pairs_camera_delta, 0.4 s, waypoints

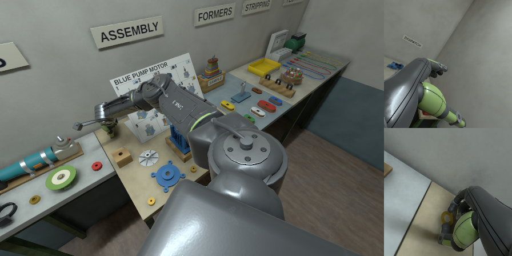R -397 27 820, 0 70 72, -56 -60 58, 14, tips 17 26 107, 17 66 109, 6 45 65, -10 41 58, -22 41 52. L -515 161 -136, -75 -35 56, 66 -29 70, 96, tips 15 12 123, 21 -106 124, 4 -106 125, -13 -107 122, -28 -104 102. Base. Head -65 45. Camera 1428, 0 -70 -71

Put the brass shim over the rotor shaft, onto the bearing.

R: position x=+41 y=+16 z=-67 grip=-14 thumb thumb_x=+0 thumb_y=+3 thumb_z=-2 index index_x=+1 index_y=-7 index_z=-3 middle middle_x=+0 middle_y=-1 middle_z=+0 ring ring_x=+0 ring_y=+0 ring_z=+0 little little_x=+0 little_y=+0 little_z=+0 | L: position x=+1 y=+0 z=+0 rotation rx=+0.0 ry=+0.0 rz=+0.1 | base forward=+0 left=+0 turn_left=+0.0
